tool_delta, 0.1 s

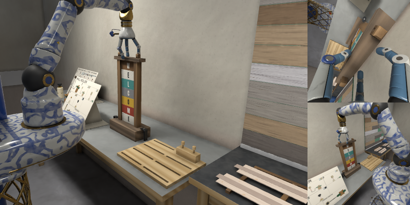R -142 85 1255, 2 100 3, 74 -4 67, 75, tips 0 -30 150, 44 31 147, -44 31 147. Base. Camera 497, 0 27 96, 100 -2 0

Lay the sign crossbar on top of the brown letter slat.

R501496485500500500515t500487497i506499500m493499500 B500500500
